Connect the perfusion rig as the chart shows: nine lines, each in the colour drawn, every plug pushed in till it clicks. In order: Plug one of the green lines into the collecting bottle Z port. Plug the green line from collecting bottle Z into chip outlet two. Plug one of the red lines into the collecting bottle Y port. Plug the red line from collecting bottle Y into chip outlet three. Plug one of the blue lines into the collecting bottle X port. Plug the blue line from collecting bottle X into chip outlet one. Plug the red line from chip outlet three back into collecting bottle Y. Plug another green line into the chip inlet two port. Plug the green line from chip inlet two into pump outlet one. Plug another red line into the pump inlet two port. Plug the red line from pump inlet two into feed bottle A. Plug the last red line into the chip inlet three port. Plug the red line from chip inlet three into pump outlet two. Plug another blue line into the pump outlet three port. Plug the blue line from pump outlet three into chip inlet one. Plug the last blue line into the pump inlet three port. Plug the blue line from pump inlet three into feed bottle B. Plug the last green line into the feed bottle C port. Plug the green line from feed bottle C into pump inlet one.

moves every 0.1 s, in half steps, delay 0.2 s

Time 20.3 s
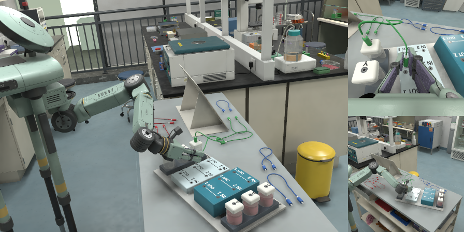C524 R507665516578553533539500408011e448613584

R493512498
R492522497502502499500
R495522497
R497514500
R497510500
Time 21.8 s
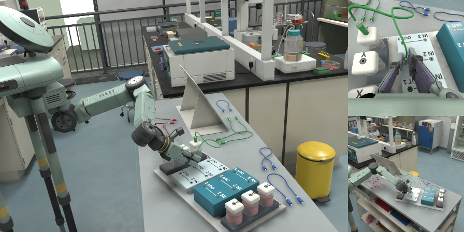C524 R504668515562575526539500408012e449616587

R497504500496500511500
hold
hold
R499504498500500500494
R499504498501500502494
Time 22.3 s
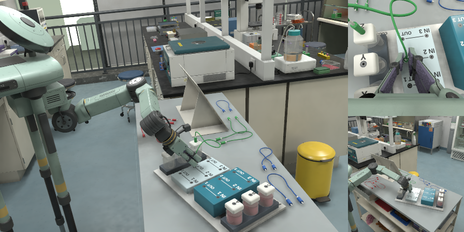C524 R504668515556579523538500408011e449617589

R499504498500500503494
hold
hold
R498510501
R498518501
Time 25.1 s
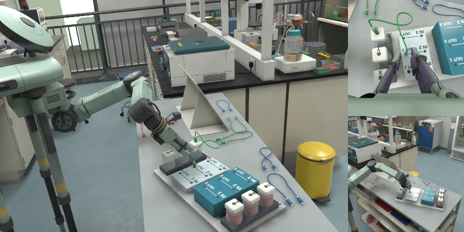C524 R495652512556580523539499408024e447609587

hold
hold
B500499495
B501496484
R500500497 B501493470
B501490456
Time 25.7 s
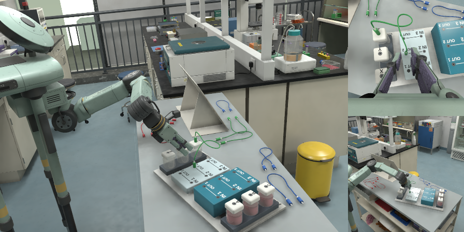C524 R495652510556580523538500408024e448609584

B501487445
B502485437
B502484432
B502483429
B502483428
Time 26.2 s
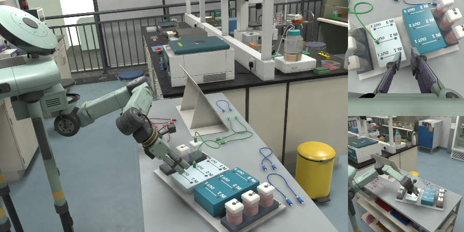C524 R489652471559580512520500402024e457609550

B502484433
B502486441
B501488449
B501491461
B501494476
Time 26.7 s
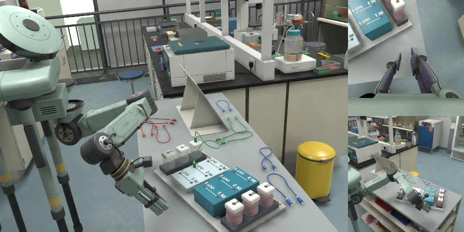C524 R469652422560580496494500400024e459609511

hold
hold
hold
hold
hold
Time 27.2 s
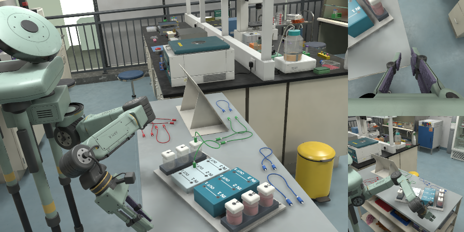C524 R465652415560580494490500401024e459609504

R501500510498498501500
R502500527494492502500
R504500560487482506500
R507500591482474510500
R509500618479466513500
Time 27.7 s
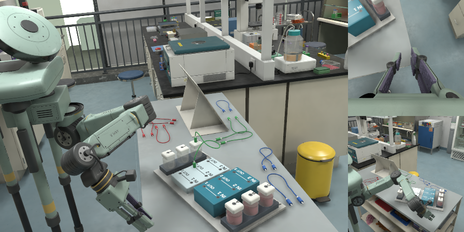C524 R465652419559580493494496400024e461609510

R509502631478460514500
R510502636475458514500e516498636
R509502631478460514500e502490638
R509500637479458515500
R509500634479458515500
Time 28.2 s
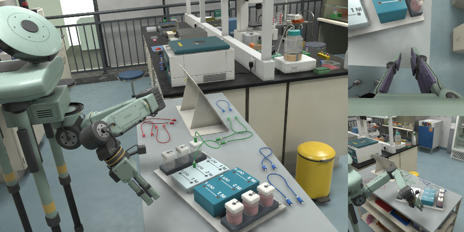C524 R468652455552585494531474408024e467609543

R510502636480456514500e464500646
R508502633482456516500e450498642
R508500635482456516500e438508640
R510502636483456514500e422508640
R509502637483454514500
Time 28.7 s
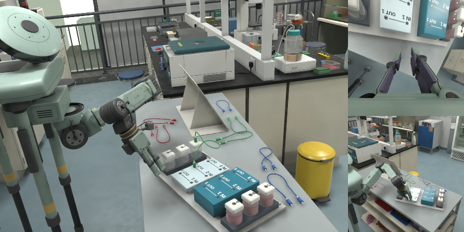C524 R470652490543590495566465433024e457612582

R508500633483456514500e400518620
R510500636485454513500e385512611
R509500634486454512500
R508500635488454513500e380516581
R509502637488454513500e377508565
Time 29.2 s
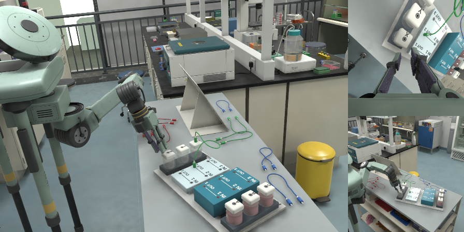C524 R472652526534594496590466472024e429617613

R508500633489454512500e394516548
R509500634489454512500e403520538
R509500631489454512500e402492523
R509500634492452512500e412484514
R508500633492454512500
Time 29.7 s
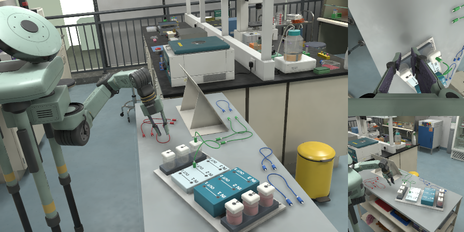C524 R474652562524597497596477516024e400620626

R510502636492454512500
R510500636495452512500e449468496
R509498631496454511500e464460491
R508498633498452510500e479476494
R509502631498454510500e499494498
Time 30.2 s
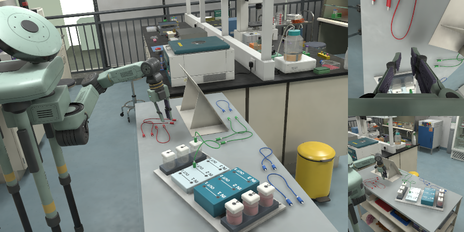C524 R476652594515599498584489553024e385615627

R511502633499452511500
R509502631499452511500
R508512627501454510500
R509530618502458509500
R510558592502468506500
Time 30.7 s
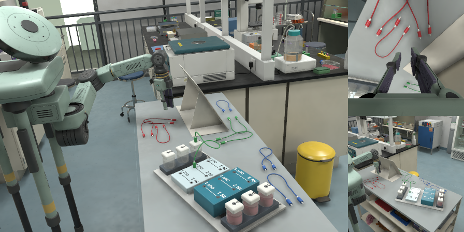C524 R478653630505600498554499584024e388614626

R507582570502476506500
R505588543503484503500
R506576519
R505548503
R503526497
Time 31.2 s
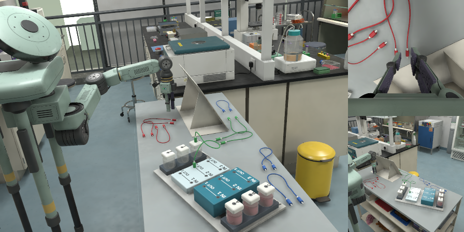C524 R479670650500600499533501595024e393621628

hold
R502502499
hold
hold
hold
R502510499501500502500
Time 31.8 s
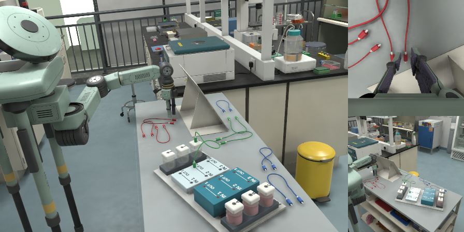C524 R480675650501600500533500594024e392623628

R503518497
R505528496
R503532497
R502526499
R500516500
R500508500
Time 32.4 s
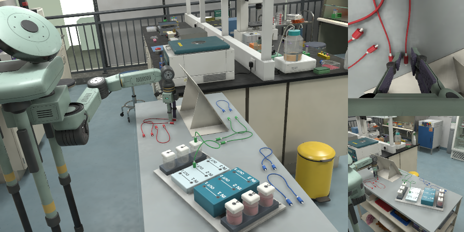C524 R481682649500600500533500594024e393626628

hold
R500502500500500500485
hold
hold
hold
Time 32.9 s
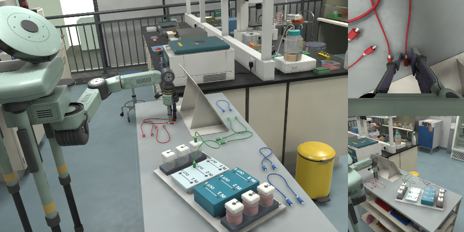C524 R481683649500600500533500594020e393626628

hold
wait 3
R500496500
R500486500
R501464502500500497500
R501440502500500494500e495478497
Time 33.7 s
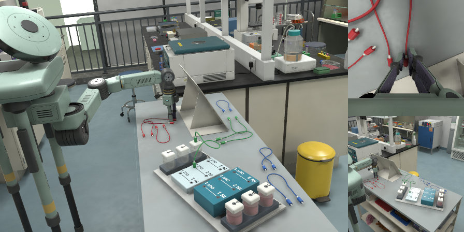C524 R481682649500600500533500594011e393626628

R500412500502498487500e482474497
R500392500504500480500e466464494
R501376502506500474500
R503370500507500471500
R503370500507500471500
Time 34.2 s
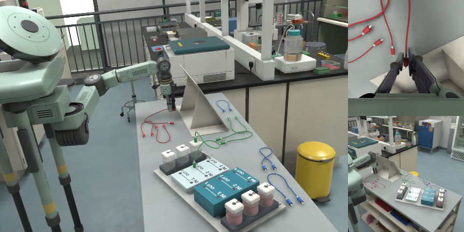C524 R481657649514599504532492594011e387617627

R503368500508500469500
R503368500507500471500
R503370500507500471500
R503366500507500468500
R501368502507500468500e489480491
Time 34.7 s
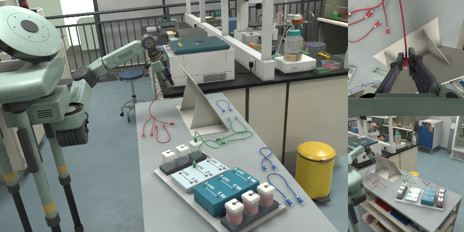C524 R482626649538592510528479593011e378606623

R501366502508500469500e506494498
R503376500507502471500e512492498
R503404500510508475500
R503440500514516480500
R501506502524532488500
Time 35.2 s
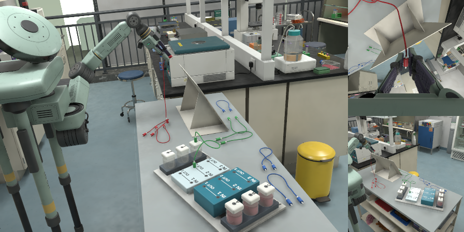C524 R482591649562577515522465591011e378602621

R503570503533548496500
R503614503538556502500e461590528
R502630499542560503500e463596524
R499634498544560502500
R500632500544560499500
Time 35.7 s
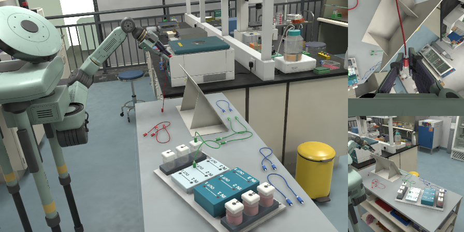C524 R482603649571570509549442565011e370619627

R500634500544560499500
R502628499543558498500
R502620499541554496500
R499608498537548494500
R499574498527534495500
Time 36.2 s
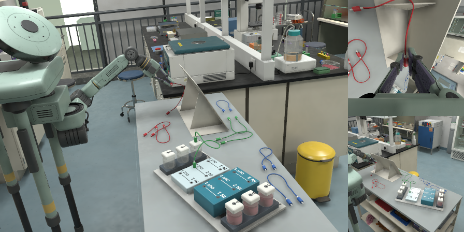C524 R483638649574568498568426504011e364647628

R500540500514518498500
R500514500506508500500
hold
R500500500
hold
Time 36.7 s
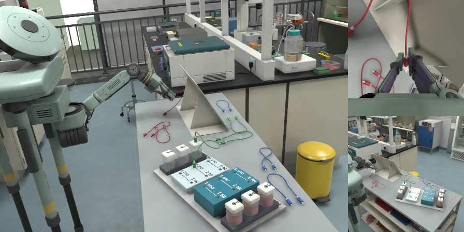C524 R482652649575566493563426477011e363656627

hold
B498496500
B495489500
B492480500
B489473500
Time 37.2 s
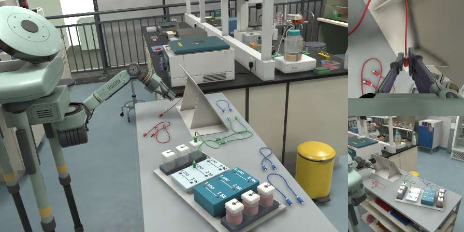C524 R482652647574566492564426477011e362656625

B486467500
B484463500
B484461500
B484462500
B485464500
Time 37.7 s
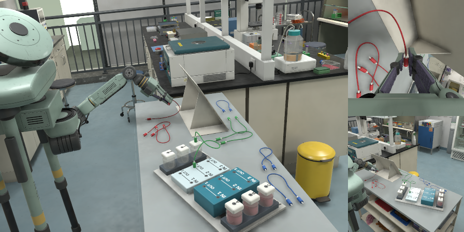C524 R477651631574566493564426477011e357656607

B487468500
B489472500
B491478500
B494486500
hold
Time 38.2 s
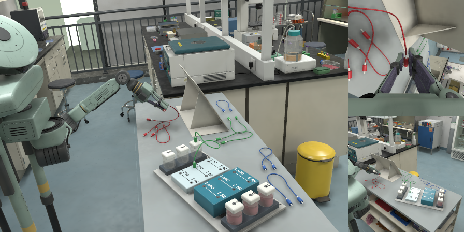C524 R472652611574566493564426477011e353656589

hold
hold
hold
hold
hold
